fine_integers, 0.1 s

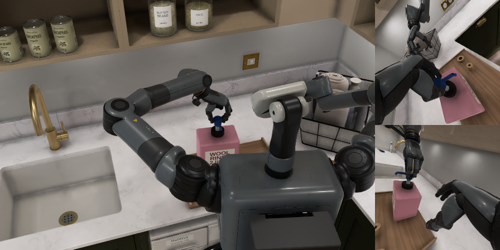R 623 -117 1152, -6 45 -89, 62 72 32, 71, tips 17 3 124, 27 90 125, 6 90 124, -13 40 67. L 574 91 1160, 3 -1 -100, -16 99 -1, 27, tips 17 -23 123, 25 -66 124, 6 -69 124, -14 -43 56. Camera -619 228 2108, 78 -1 -63, -4 -100 -3
62333,-11722,115213,-9191,-27216,-6202,7059,1730,293,12350,2748,8970,12465,560,9033,12450,-1312,4041,6687,57444,9063,116002,-2537,31059,-130,2733,1708,-2318,12305,2521,-6550,12411,560,-6851,12436,-1358,-4296,5611

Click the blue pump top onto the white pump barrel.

62334,-11727,115209,-9189,-27216,-6203,7062,1708,322,12345,2737,8994,12453,560,9016,12448,-1320,4035,6660,57389,9125,114422,-2551,31066,-114,1211,1999,-5338,11303,2422,-5204,12002,560,-5190,11759,-1347,-4300,5602
